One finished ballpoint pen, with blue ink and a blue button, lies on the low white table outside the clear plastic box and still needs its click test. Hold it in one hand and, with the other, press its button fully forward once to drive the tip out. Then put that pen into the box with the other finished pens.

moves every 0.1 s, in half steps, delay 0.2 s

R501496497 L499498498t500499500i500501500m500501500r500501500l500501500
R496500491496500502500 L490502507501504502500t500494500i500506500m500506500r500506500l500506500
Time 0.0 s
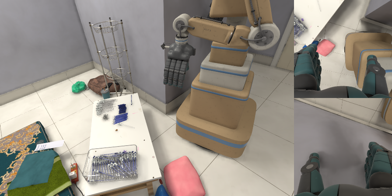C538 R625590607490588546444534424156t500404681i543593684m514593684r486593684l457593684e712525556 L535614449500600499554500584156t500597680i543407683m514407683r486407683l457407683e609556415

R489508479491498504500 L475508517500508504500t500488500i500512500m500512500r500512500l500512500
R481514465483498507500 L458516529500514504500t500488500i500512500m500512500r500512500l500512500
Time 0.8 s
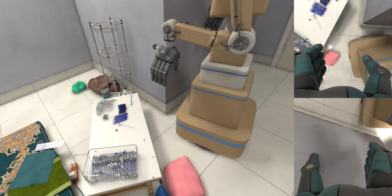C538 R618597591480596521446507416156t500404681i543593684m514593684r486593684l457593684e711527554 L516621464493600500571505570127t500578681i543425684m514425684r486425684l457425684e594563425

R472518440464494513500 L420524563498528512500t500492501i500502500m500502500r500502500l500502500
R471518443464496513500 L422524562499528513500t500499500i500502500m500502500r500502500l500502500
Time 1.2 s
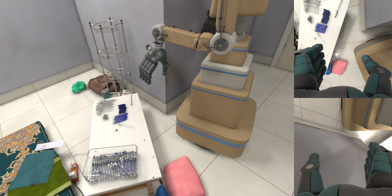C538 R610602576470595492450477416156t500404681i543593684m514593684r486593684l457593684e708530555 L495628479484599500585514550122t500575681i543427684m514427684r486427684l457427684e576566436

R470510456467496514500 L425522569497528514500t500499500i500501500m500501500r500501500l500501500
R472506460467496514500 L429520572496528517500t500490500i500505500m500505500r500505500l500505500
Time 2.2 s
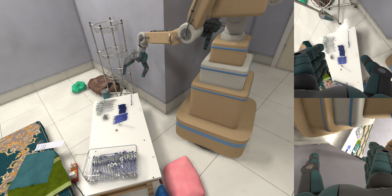C538 R595605556447560440468420449156t500404681i543593684m514593684r486593684l457593684e698542554 L459641522459591506591541495119t500574680i543429683m514429683r486429683l457429683e546558465

R485496476470502515500 L485502535498514512500
R485494476470502515500 L493500520501508506500
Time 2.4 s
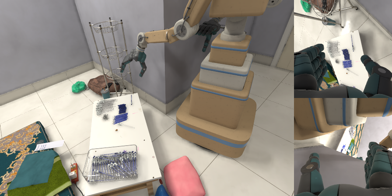C538 R592605554442548434472413460156t500404681i543593684m514593684r486593684l457593684e695545552 L456642528455589507588546487120t500575680i543429683m514429683r486429683l457429683e543556469

R484494478470504517500
R487494480469504518500
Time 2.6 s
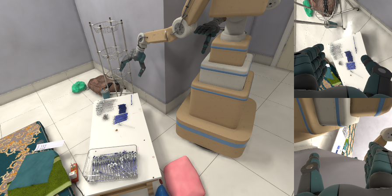C538 R591604552439537429477407471156t500404681i543593684m514593684r486593684l457593684e692548551 L455642530453588508586548484120t500575680i543429683m514429683r486429683l457429683e542555471

R485492480469504520500
R484490483471504519500
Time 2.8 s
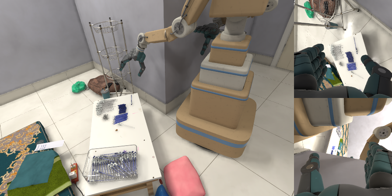C538 R589604550437527427482404480156t500404681i543593684m514593684r486593684l457593684e690549550 L455642531453588509586548484120t500575680i543429683m514429683r486429683l457429683e542555471

R485490485473504518500
R485490485471504519500
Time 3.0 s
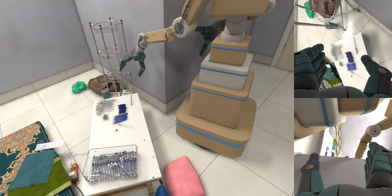C538 R587603548433510426492400495156t500404681i543593684m514593684r486593684l457593684e684553548 L455642531453588509586548484120t500575680i543429683m514429683r486429683l457429683e542555471

R483488486472504521500
R482488488474504520500
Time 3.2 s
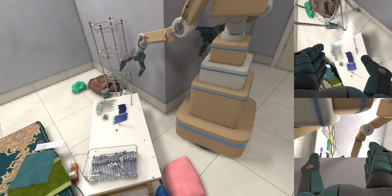C538 R586601547432496427499400506156t500404681i543593684m514593684r486593684l457593684e679556547 L455642531453588509586548484120t500575680i543429683m514429683r486429683l457429683e542555471

R482488488472506521500
R483488486472504521500
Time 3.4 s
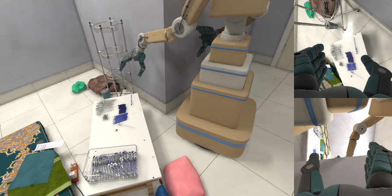C538 R584600546432483429507402517156t500404681i543593684m514593684r486593684l457593684e674559546 L455642531453588509586548484120t500575680i543429683m514429683r486429683l457429683e542555471

R482488484474504520500
R483486486476502519500
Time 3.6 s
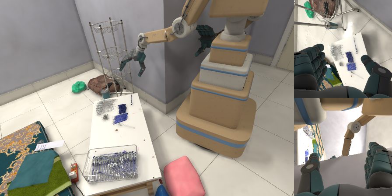C538 R582599545432469433516405527156t500404681i543593684m514593684r486593684l457593684e668561545 L455642531453588509586548484120t500575680i543429683m514429683r486429683l457429683e542555471

R486488487478502516500
R489490490485500511500
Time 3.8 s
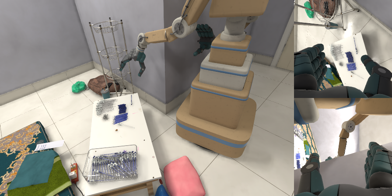C538 R580598544434458438523410536156t500404681i543593684m514593684r486593684l457593684e662563544 L455642531453588509586548484120t500575680i543429683m514429683r486429683l457429683e542555471

R494492492491500508500
R496494495493500505500
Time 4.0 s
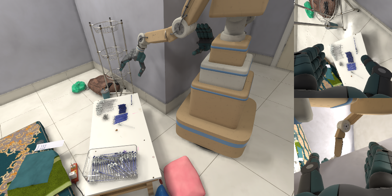C538 R579597543435452441527413541156t500404681i543593684m514593684r486593684l457593684e659564544 L455642531453588509586548484120t500575680i543429683m514429683r486429683l457429683e542555471

hold
hold
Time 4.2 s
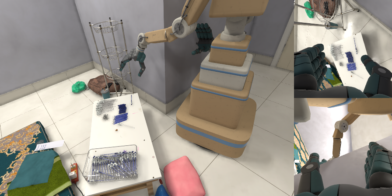C538 R579596542437448443530416544156t500404681i543593684m514593684r486593684l457593684e656565544 L455642531453588509586548484120t500575680i543429683m514429683r486429683l457429683e542555471

hold
hold
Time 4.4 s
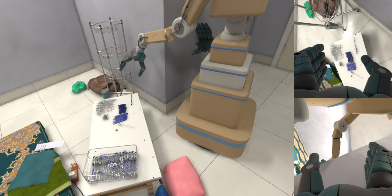C538 R578596542437447443530416545156t500404681i543593684m514593684r486593684l457593684e655565544 L455642531453588509586548484120t500575680i543429683m514429683r486429683l457429683e542555471

R501496497
L501494497
R501496497
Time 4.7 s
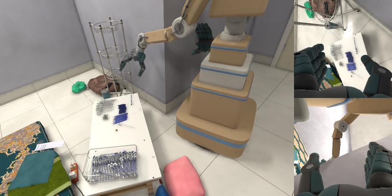C538 R578596542437448443530416545156t500404681i543593684m514593684r486593684l457593684e655565544 L455642531453588509586548484120t500575680i543429683m514429683r486429683l457429683e542555471

R501496497
hold
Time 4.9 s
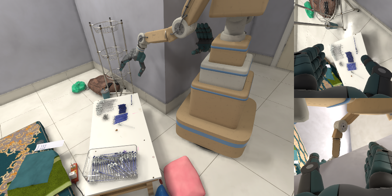C538 R579596542437448443530416545156t500404681i543593684m514593684r486593684l457593684e656565544 L455642530453588509586548485120t500575680i543429683m514429683r486429683l457429683e542555470

hold
R501498497
R501502497e496506502 L501502497e494504502
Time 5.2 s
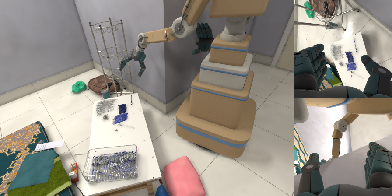C538 R579596542437448443530416545156t500404681i543593684m514593684r486593684l457593684e656565544 L455642530453588509586548484120t500575680i543429683m514429683r486429683l457429683e542555470

R501512497e496514502 L501512497e494514502
R499522498e498524501 L501522497e496524502
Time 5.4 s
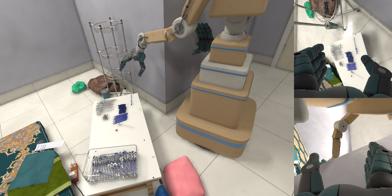C538 R579596542437448443530416545156t500404681i543593684m514593684r486593684l457593684e656565544 L455642530453588509586548484120t500575680i543429683m514429683r486429683l457429683e542555470

R499530498e498534501 L502530499e496534502
R501538497e497540503 L502538499e496542502
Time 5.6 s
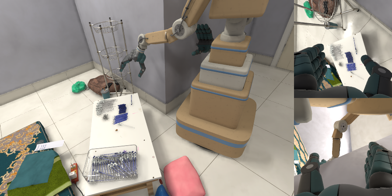C538 R579599542437448443529415545156t500404681i543593684m514593684r486593684l457593684e656567544 L455645530453588509586548484120t500575680i543429683m514429683r486429683l457429683e542558470

R502544499e492542506 L501546497e494542502
R502548499e487542510 L501548497500500500500e491540504
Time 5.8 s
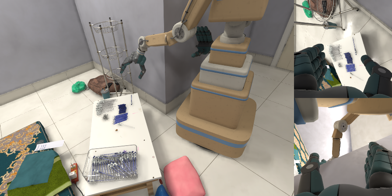C538 R579604542437448443530416545156t500404681i543593684m514593684r486593684l457593684e656572544 L455650530453588509586548484120t500575680i543429683m514429683r486429683l457429683e542563470

R501544497e492542506 L501544497e493542503
R501540497e497542503 L502540499e496544502
